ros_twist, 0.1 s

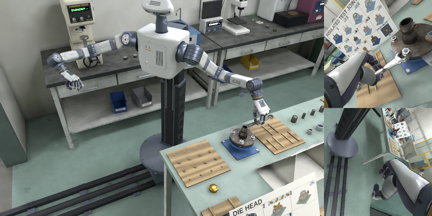R 439 -420 993, 24 9 -97, -36 93 0, 22, tips 16 21 107, 17 72 108, 7 44 74, -10 40 66, -22 39 60. L 29 656 906, 0 0 -100, -56 -83 0, 14, tips 15 -33 124, 23 -63 125, 6 -62 125, -10 -43 56, -22 -42 51. Base. Camera 1307 775 1906, -67 -41 -61, -52 85 -1

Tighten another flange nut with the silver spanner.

right_twist: {linear: {x: 0.000, y: 0.000, z: 0.000}, angular: {x: 0.00, y: 0.00, z: 0.00}}
right_gripper: {position: 0.022}
right_thumb: {thumb_x: 0.000, thumb_y: 0.000, thumb_z: 0.000}
right_index: {index_x: 0.000, index_y: 0.000, index_z: 0.000}
right_middle: {middle_x: 0.000, middle_y: 0.000, middle_z: 0.000}
right_ring: {ring_x: 0.000, ring_y: 0.000, ring_z: 0.000}
right_little: {little_x: 0.000, little_y: 0.000, little_z: 0.000}
left_twist: {linear: {x: 0.018, y: 0.001, z: 0.002}, angular: {x: 0.00, y: 0.00, z: 0.00}}
left_gripper: {position: 0.000}
left_thumb: {thumb_x: -0.011, thumb_y: 0.000, thumb_z: 0.000}
left_index: {index_x: 0.000, index_y: 0.000, index_z: 0.000}
left_middle: {middle_x: 0.000, middle_y: 0.000, middle_z: 0.000}
left_ring: {ring_x: 0.000, ring_y: 0.000, ring_z: 0.000}
left_little: {little_x: 0.000, little_y: 0.000, little_z: 0.000}
cmd_vel: {linear: {x: 0.000, y: 0.000}, angular: {z: 0.00}}
